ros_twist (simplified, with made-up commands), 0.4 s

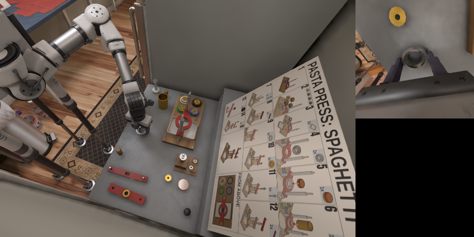R 591 100 21, -1 0 -100, 99 -11 -1, 58. Camera 834 -251 753, -10 54 -84, 96 27 6

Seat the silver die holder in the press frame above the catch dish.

twist: {linear: {x: 0.010, y: 0.003, z: 0.050}, angular: {x: 0.00, y: 0.00, z: -0.02}}
gripper: {position: 0.042}
